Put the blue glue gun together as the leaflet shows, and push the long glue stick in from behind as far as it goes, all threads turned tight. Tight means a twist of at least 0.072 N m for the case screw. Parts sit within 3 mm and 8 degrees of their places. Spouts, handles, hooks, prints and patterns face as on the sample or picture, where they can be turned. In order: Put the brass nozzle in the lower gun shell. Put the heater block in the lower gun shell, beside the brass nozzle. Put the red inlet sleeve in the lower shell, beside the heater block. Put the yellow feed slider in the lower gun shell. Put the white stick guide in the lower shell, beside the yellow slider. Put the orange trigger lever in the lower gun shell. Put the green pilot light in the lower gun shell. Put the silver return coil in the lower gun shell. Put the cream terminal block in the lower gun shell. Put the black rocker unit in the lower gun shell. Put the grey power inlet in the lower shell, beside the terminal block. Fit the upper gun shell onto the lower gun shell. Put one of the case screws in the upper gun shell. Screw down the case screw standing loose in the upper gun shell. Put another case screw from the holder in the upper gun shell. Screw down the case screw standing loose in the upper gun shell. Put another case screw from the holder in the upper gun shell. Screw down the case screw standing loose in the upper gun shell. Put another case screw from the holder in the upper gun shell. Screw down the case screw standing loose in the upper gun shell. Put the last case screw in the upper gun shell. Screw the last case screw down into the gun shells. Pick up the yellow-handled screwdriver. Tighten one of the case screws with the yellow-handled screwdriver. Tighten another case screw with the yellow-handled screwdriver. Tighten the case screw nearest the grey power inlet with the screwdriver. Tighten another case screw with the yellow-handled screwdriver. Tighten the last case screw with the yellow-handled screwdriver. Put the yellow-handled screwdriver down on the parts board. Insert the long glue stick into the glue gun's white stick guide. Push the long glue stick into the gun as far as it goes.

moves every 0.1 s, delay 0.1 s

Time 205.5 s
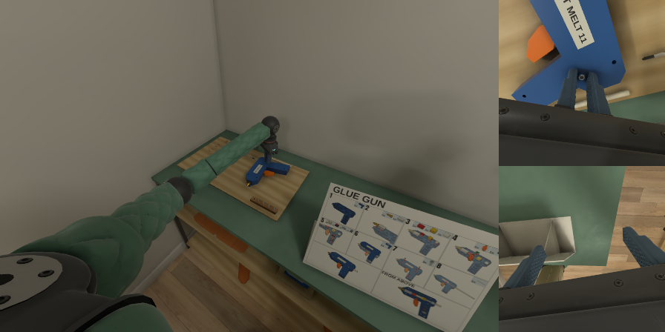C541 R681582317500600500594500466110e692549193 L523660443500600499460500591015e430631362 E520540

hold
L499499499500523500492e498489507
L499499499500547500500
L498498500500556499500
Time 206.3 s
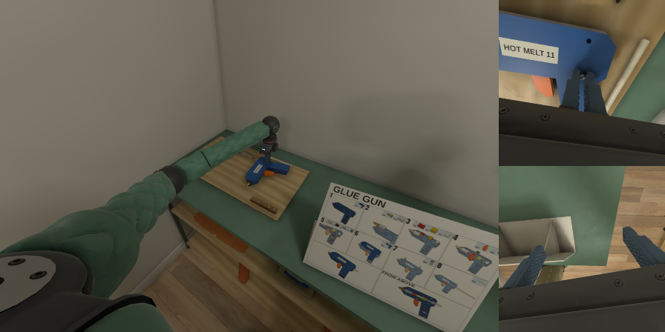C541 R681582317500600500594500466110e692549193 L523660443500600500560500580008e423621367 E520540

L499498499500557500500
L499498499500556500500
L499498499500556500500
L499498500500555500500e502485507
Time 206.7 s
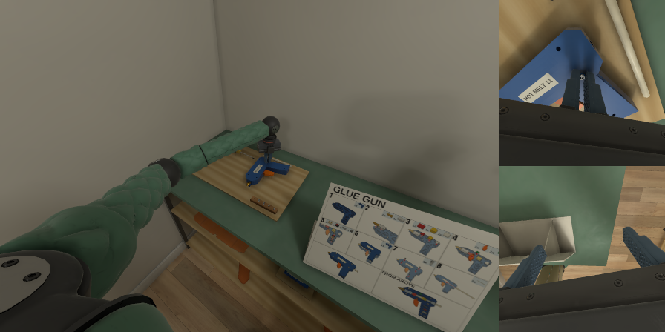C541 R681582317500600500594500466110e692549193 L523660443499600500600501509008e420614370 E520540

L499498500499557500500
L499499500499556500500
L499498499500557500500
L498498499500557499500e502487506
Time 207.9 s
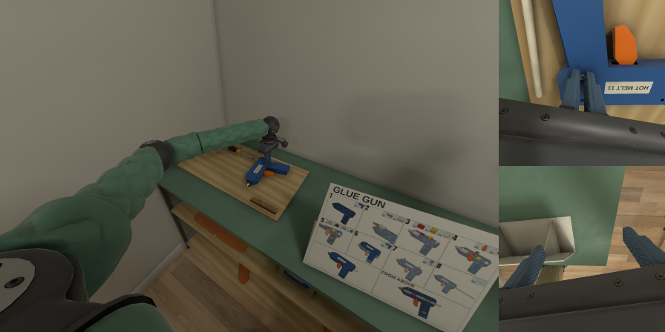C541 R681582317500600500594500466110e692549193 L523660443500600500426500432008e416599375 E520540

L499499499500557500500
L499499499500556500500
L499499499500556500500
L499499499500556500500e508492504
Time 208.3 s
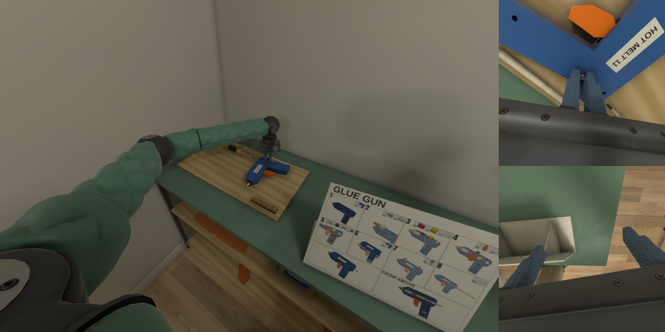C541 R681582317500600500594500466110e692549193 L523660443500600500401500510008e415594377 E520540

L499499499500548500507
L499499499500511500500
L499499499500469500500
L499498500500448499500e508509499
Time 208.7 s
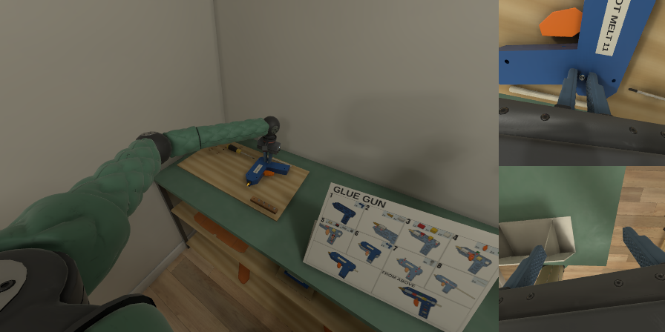C541 R681582317500600500594500466110e692549193 L523660443500600500411500546015e415592377 E520540

L499498500500444499500
L499498499500444500500
L499499499500444500500
L499499499500443500500e510510499
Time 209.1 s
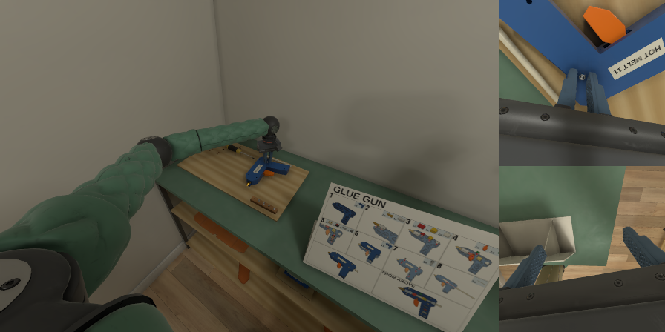C541 R681582317500600500594500466110e692549192 L523660443500600500406500466015e415595376 E520540

L499498499500443500500
L499497500500444500500
L498499499500444500500
L498499499500442500500e510511498
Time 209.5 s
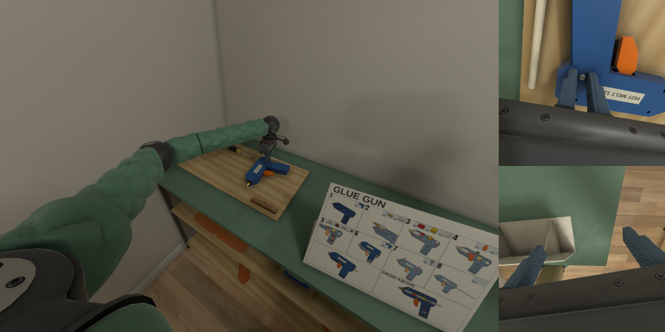C541 R681582317500600500594500466110e692549193 L523660443500600500462500407015e416599375 E520540

L499499500500444500500
L499499499500443500500
L499499499500443500500
L499498500500443500500e511512497
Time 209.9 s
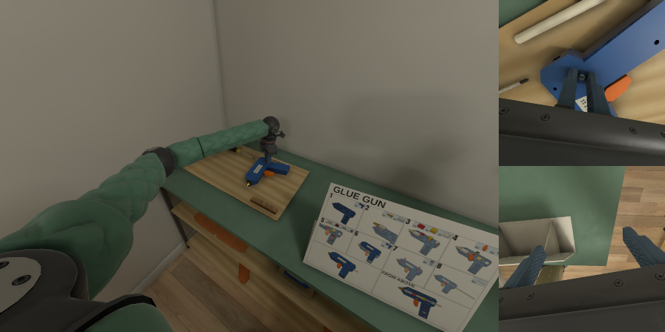C541 R681582317500600500594500466110e692549193 L523660443500600500543500410015e417604373 E520540

L499499499500443500500
L499498499500444500500
L499499499500444500500
L498499500500444500500e512512497
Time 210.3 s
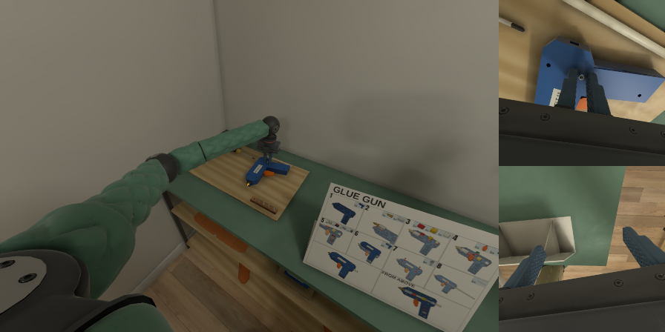C541 R681582317500600500594500466110e692549193 L523660443500600500596500471015e419610371 E520540

L499499499500444500500
L499499499500444500500
L499499499500444500500
L498499499500443500500e514515495
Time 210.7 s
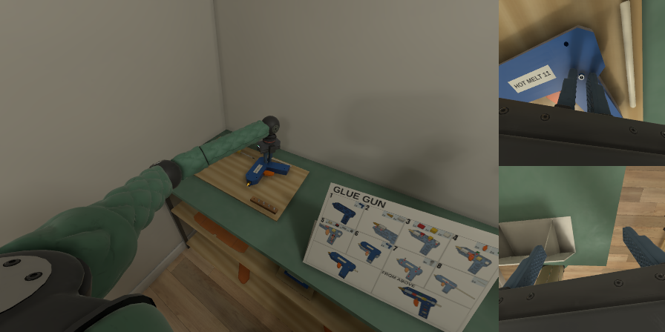C541 R681582317500600500594500466110e692549193 L523660443500600500585500552015e421616369 E520540

L499499500501444500500
L499499499500444500500
L499499499500443500500e518516493
L499499499500443501500
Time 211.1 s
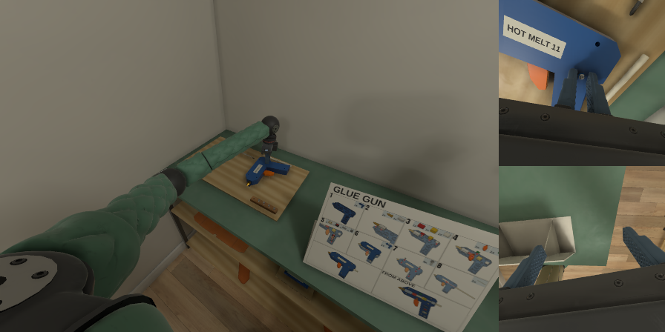C541 R681582317500600500594500466110e692549193 L523660443500600499520500598015e424623366 E520540

L499498499500447500500
L499499499500467500500
L499499500501487500500
hold
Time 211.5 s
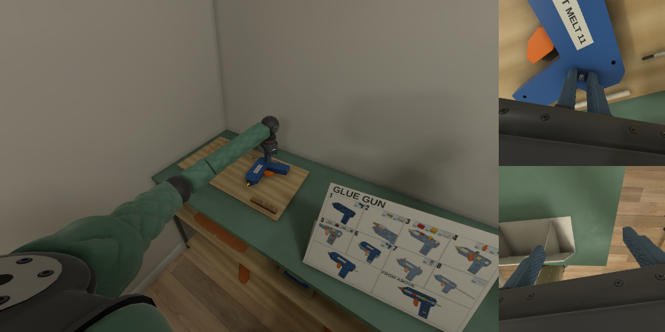C541 R681582317500600500594500466110e692549193 L523660443500600499460501591015e429630362 E520540

L498499499500500500500
L498498499500504500492e504494505
L499498499500523500500e500488508
L499498500500544500500
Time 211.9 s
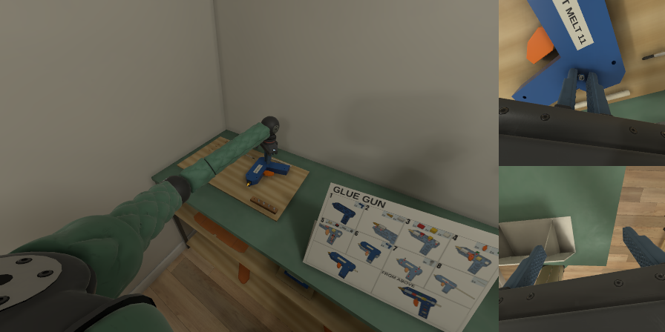C541 R681582317500600500594500466110e692549193 L523660443500600500464500593011e428629362 E520540

L499499500500555500500
L499499500500556500500e496481511
L499499499500558499497
L498498499500557500504
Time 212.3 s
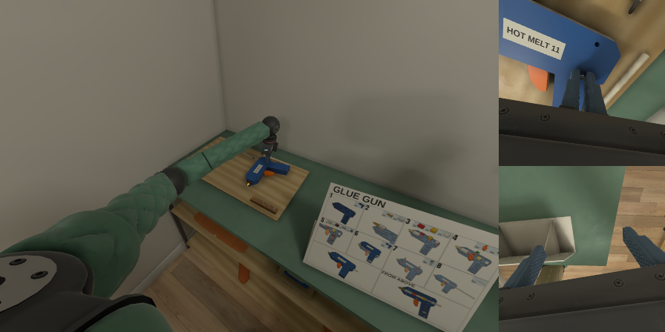C541 R681582317500600500594500466110e692549193 L523660443499600500542500591008e424622366 E520540

L498498499500555500500
L499499499500556500500e501484508
L499499499499557500500
L499499500499557500500
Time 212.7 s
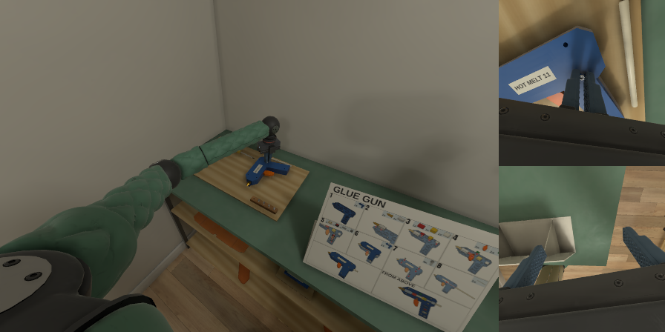C541 R681582317500600500594500466110e692549193 L523660443500600500595500530008e420616369 E520540

L499498500500557500500e503485508
L499498500500557500500
L498498500500557500500
L498498499500556500500
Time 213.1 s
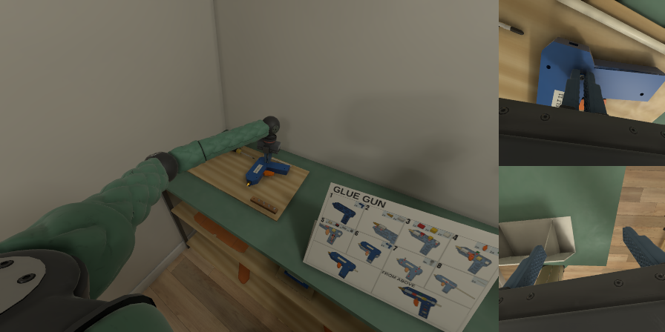C541 R681582317500600500594500466110e692549193 L523660443499600500586500449008e419609372 E520540

L499499499500555499500e503487506
L499499499500557499500
L499499499500556500500
L499499499500556500500
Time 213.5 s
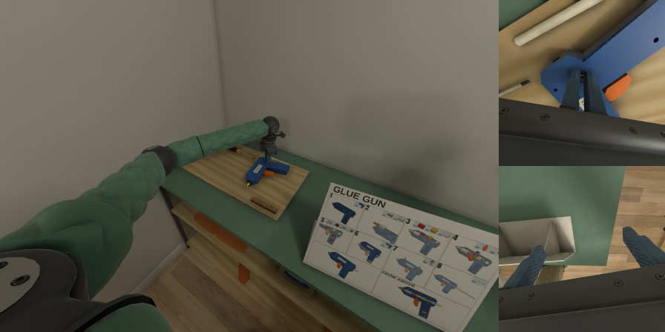C541 R681582317500600500594500466110e692549193 L523660443500600500521500402008e417603374 E520540

L499499499500557500500
L499499500500556500500e506489505
L499499500500556500500
L498499499500557500500
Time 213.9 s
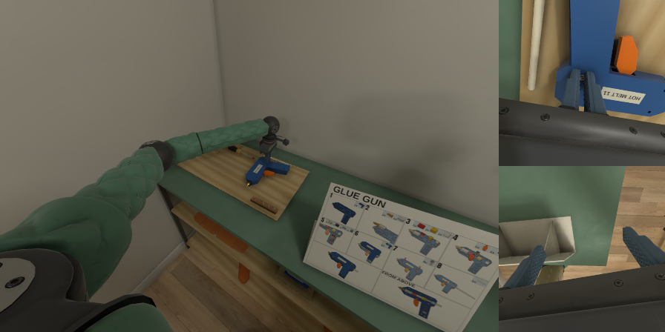C541 R681582317500600500594500466110e692549193 L523660443500600500442500419008e416599375 E520540

L499499499500557500500
L499499499500557500500e507491504
L499499499500556499500
L499499499500557499500
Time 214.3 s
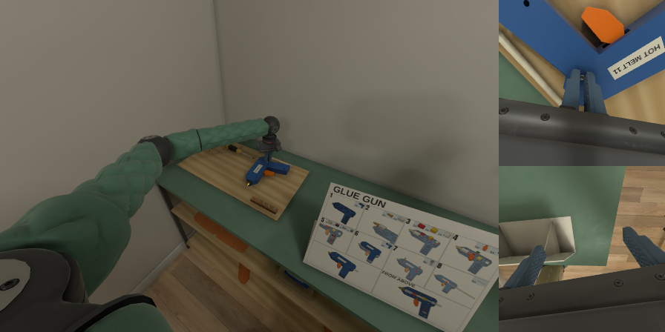C541 R681582317500600500594500466110e692549193 L523660443500600500401500489008e416595376 E520540

L499499499500557500500
L499499499500549500510
L499499500500510500507e508498502
L499499500500469500500
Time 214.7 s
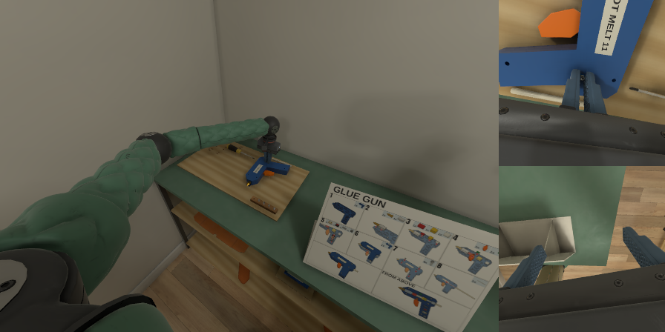C541 R681582317500600500594500466110e692549193 L523660443500600500418500557017e415592377 E520540

L499498500500447500500
L499498499500443500500
L499499499500444500500e508510498
L499498499501443500500
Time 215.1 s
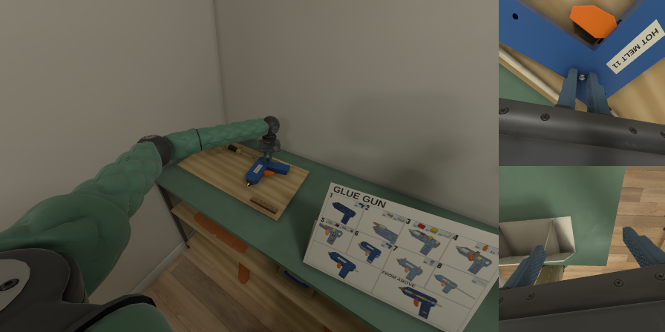C541 R681582317500600500594500466110e692549193 L523660443500600499401500486015e416594376 E520540

L498498499501444500500
L499499499500444500500e509511498
L499499500500443500500
L499498499500444500500
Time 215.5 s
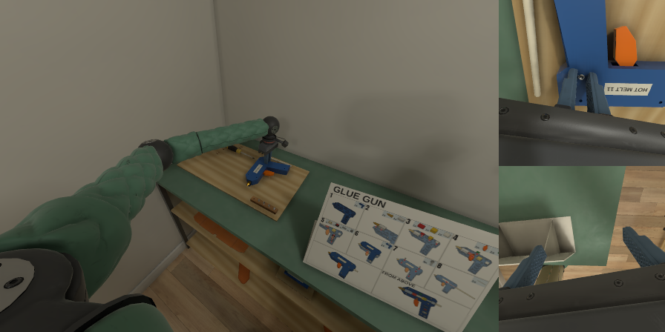C541 R681582317500600500594500466110e692549193 L523660443500600500444500417015e416598375 E520540

L499499499500444500500
L499498500500442500500e511511498
L498499499500443500500
L498499499500443500500
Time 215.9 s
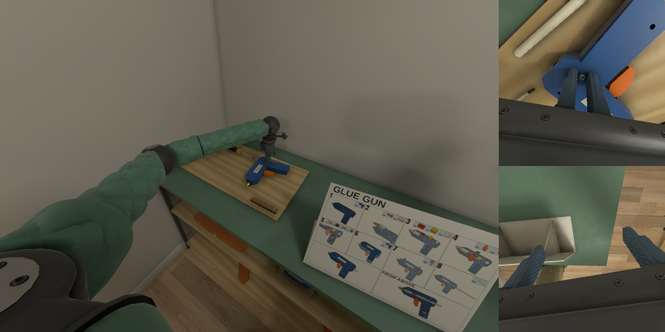C541 R681582317500600500594500466110e692549193 L523660443500600500524500403015e417603374 E520540

L499499499500444500500e511512497
L499499499500443500500
L499498500500445500500
L500499499500444500500
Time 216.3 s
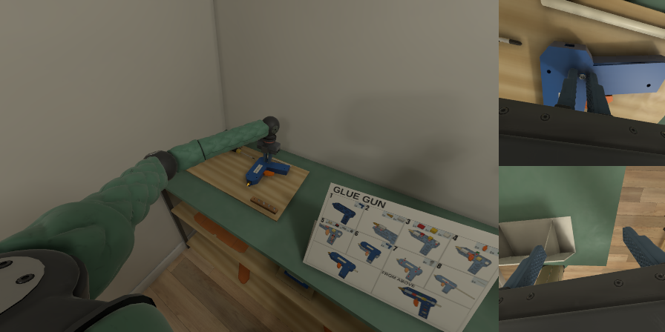C541 R681582317500600500594500466110e692549193 L523660443500600500588500453015e418608372 E520540

L499499499500444500500e512513496
L498499499501444500500
L498498500501443500500
L499499499500444500500e515515496
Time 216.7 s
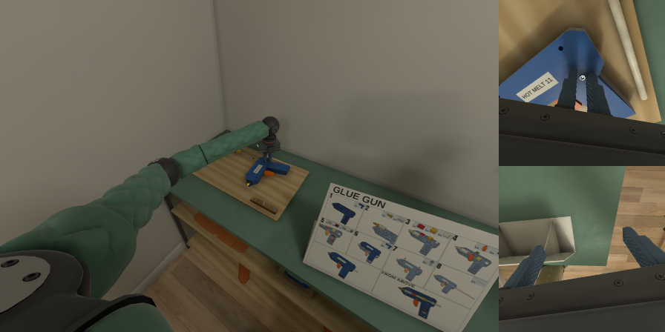C541 R681582317500600500594500466110e692549193 L523660443500600500594500533015e420614370 E520540

L500499499500443500500
L499499500500444500500
L499499499500443500500e516516494
L499499499500443500500
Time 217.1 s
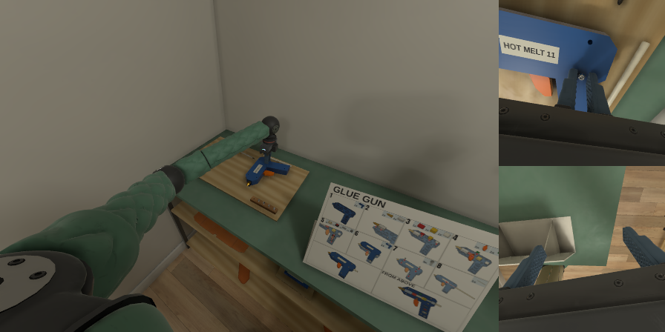C541 R681582317500600500594500466110e692549193 L523660443500600499539501592015e423621367 E520540

L499498499501444500500
L499499499500448500500e517514493
L499499499500467500500
L498498500500487500500
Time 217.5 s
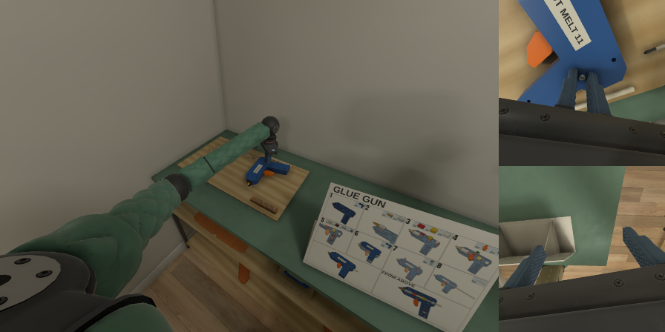C541 R681582317500600500594500466110e692549193 L523660443500600499464501593015e427628363 E520540

hold
hold
L499499499501524500492
L499499499501547500500
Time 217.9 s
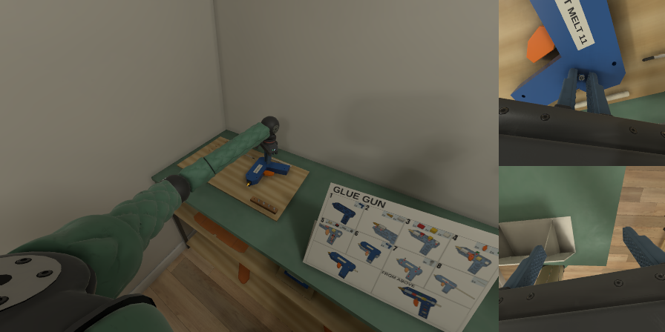C541 R681582317500600500594500466110e692549193 L523660443500600500463500593015e428629363 E520540

L499498500500555500500e496480512
L499498500500556500500
L498498499500556500500
L498498499500557500497
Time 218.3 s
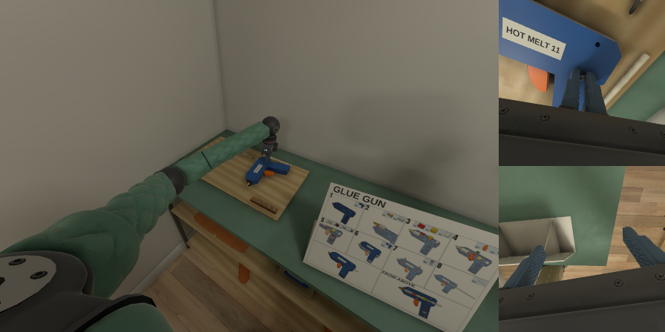C541 R681582317500600500594500466110e692549193 L523660443500600500542500591008e424622366 E520540

L499498499499556500504e500482509
L499497500499556500500
L499498500500556500500
L499498499500557499500
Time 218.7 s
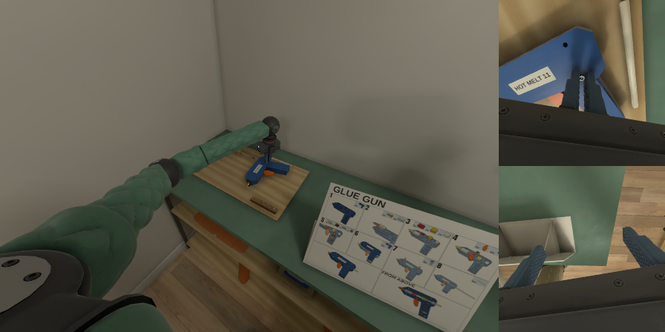C541 R681582317500600500594500466110e692549193 L523660443499600500595501530008e420615369 E520540

L499497499500556500500e502485507
L499498500500556500500
L499498500500557500500
L499498499500556500500
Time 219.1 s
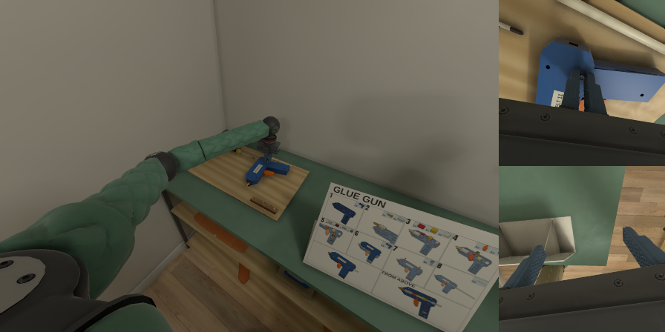C541 R681582317500600500594500466110e692549193 L523660443500600500586500449008e418609372 E520540

L499498499500556500500e504487506
L499497499500556500500
L499498499500555500500
L499498499500555500500
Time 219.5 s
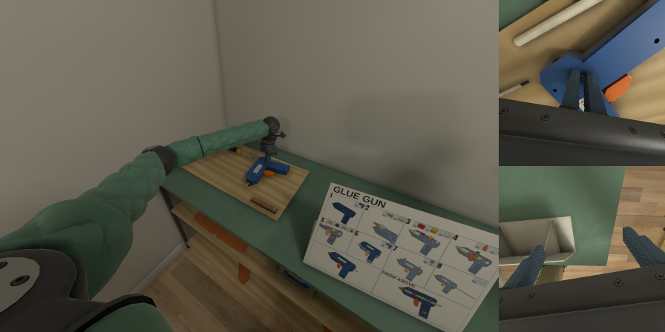C541 R681582317500600500594500466110e692549192 L523660443500600500521500402008e417603374 E520540

L498498500500557500500e506489505
L498498500499556500500
L498498500500557500500
L499498499500557500500
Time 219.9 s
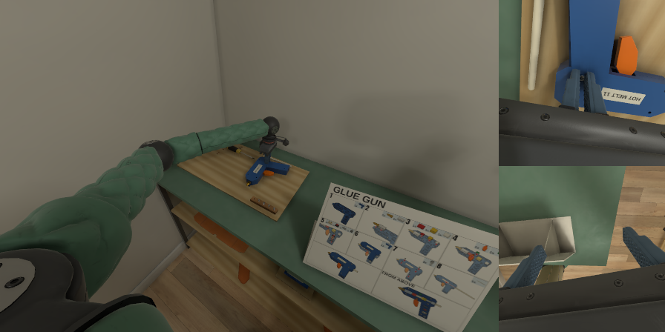C541 R681582317500600500594500466110e692549192 L523661443500600500442500419008e416599375 E520540

L499498499500557500500e508491505
L500498499500557500500
L499498499500556499500
L499498499500556499500
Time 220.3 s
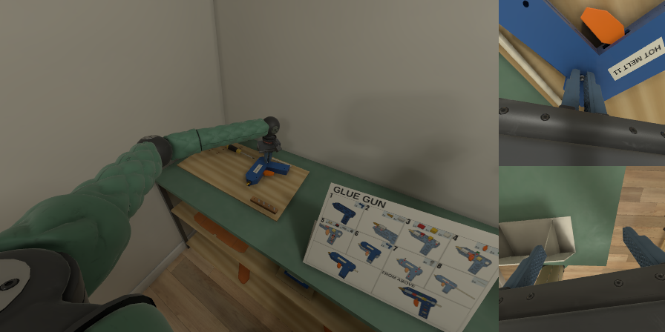C541 R681582317500600500594500466110e692549192 L523660443500600500401500489008e415595376 E520540

L499498500500557500500e508491504
L499498499500548500510
L498498499500511500507
L498498499500469500500
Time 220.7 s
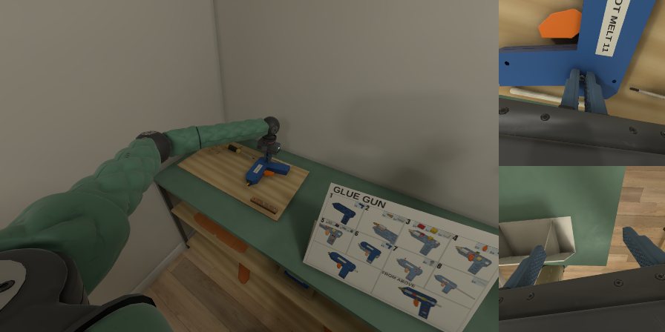C541 R681582317500600500594500466110e692549192 L523661443500600500418500557018e415591377 E520540

L499498500500448500500
L499499499500443500500e509509499
L499500499500443500500
L499498500500444500500
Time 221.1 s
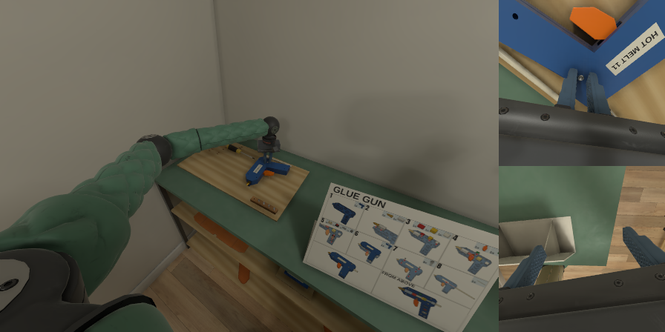C541 R681582317500600500594500466110e692549192 L523660443500600500401500487015e415594377 E520540

L499498499500443500500
L499499499500443500500e509510499
L499499499500443500500
L499498500500442500500
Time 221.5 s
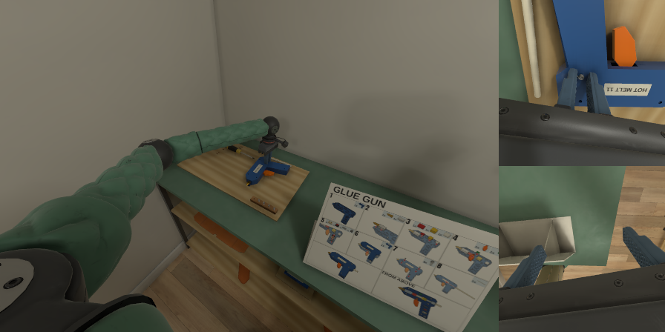C541 R681582317500600500594500466110e692549193 L523660443500600500443500418015e416598375 E520540

L499499499500443500500
L499499499500443500500e510510498
L499498500501444500500
L498498499500444500500
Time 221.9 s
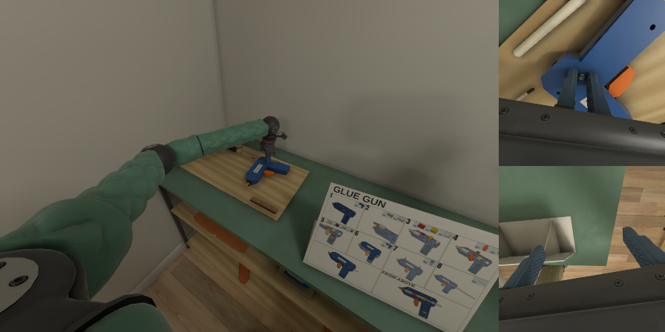C541 R681582317500600500594500466110e692549193 L523660443500600500523500403015e416602374 E520540

L498500499500443500500
L499499500500444500500
L499499499500443500500e512513497
L499498499500444500500
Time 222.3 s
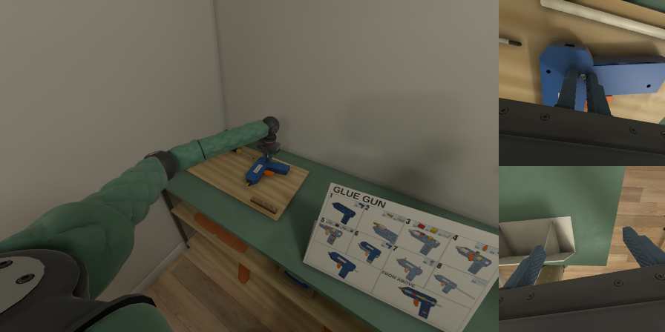C541 R681582317500600500594500466110e692549193 L523660443500600500588500453015e418608372 E520540

L499499499500445500500
L499499499500443500500e513514496
L499499499500443500500
L499498499500444500500
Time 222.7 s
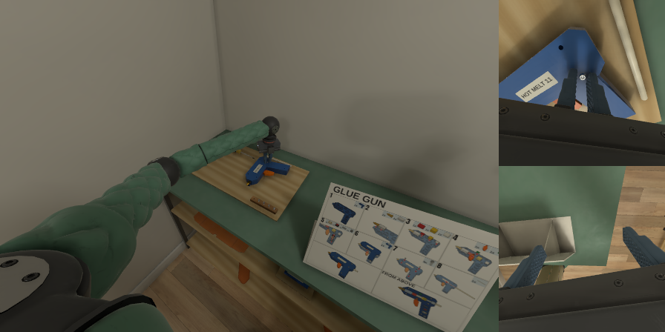C541 R681582317500600500594500466110e692549193 L523660443500600500594500534015e420613370 E520540

L499499499500444500500
L499499500500443500500e515514495
L499499500501444500500
L499498499501443500500
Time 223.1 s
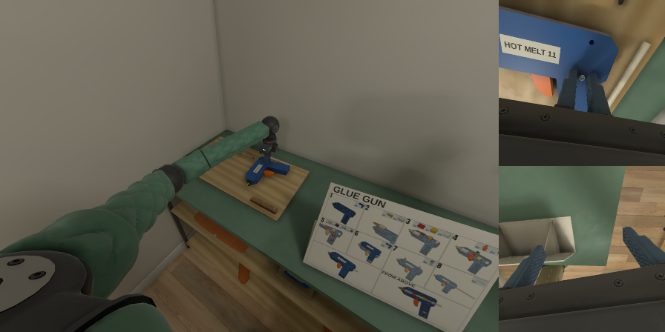C541 R681582317500600500594500466110e692549193 L523660443500600499539501592015e423620367 E520540

L499499498500443500500e517516493
L499499499500448500500
L499499500500467500500
L499499499500488500500
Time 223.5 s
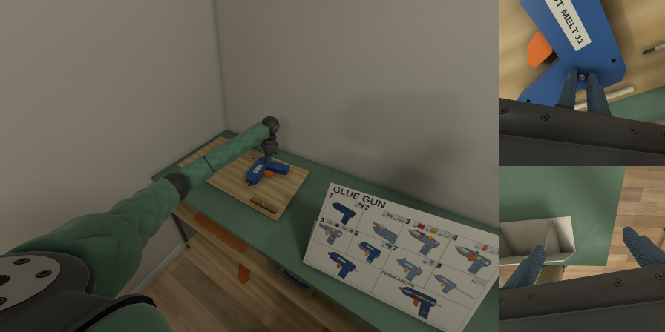C541 R681582317500600500594500466110e692549193 L523660443500600500464500593015e427627364 E520540

hold
L499499499
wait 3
L499499500
hold
hold
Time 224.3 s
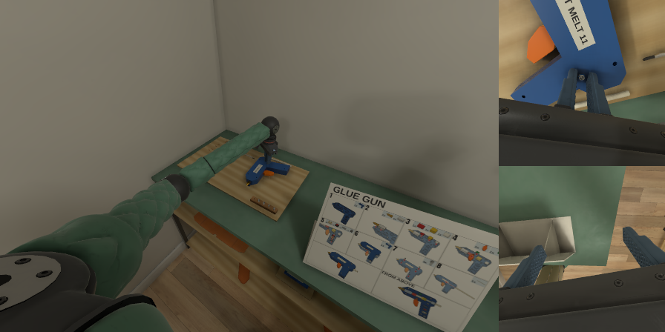C541 R681582317500600500594500466110e692549193 L523660443500600500460500591015e427628363 E520540

hold
L498499499500500500492
hold
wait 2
L499498499500512500500
